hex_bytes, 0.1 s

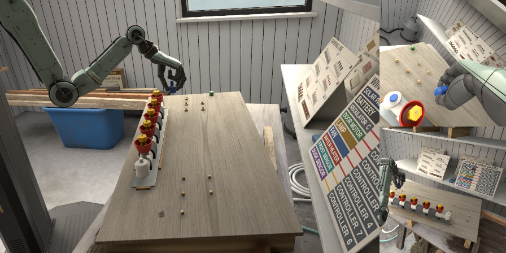R -101 391 1194, 1 100 0, 98 -1 17, 21, tips 20 35 149, 31 75 150, 8 75 149, -14 51 67. Base. Camera 1264, -3 44 90, 100 7 0

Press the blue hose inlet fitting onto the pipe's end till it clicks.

8FE77E7D47FF7FE7C7F2A800800800800800800800800800800800800800800800
